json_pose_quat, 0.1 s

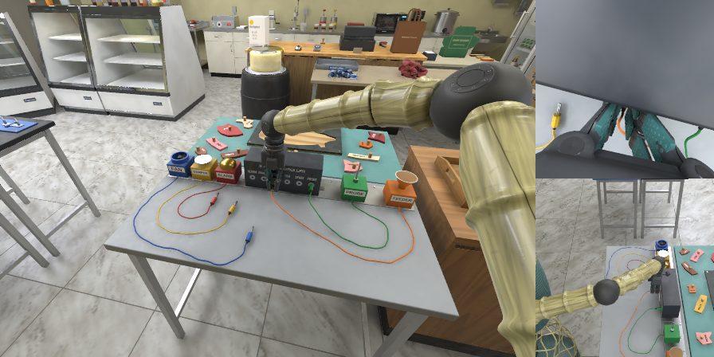R 799 176 66, -2 -1 -100, 4 -100 1, 13. Camera 132 22 617, 77 20 -61, 26 -97 0
{"arm": {"position": [0.799, 0.176, 0.066], "rotation": [0.003, 1.000, 0.021, -0.008], "gripper": 0.013}}

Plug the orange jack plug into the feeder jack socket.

{"arm": {"position": [0.810, 0.177, 0.066], "rotation": [0.002, 1.000, 0.022, -0.002], "gripper": 0.000}}
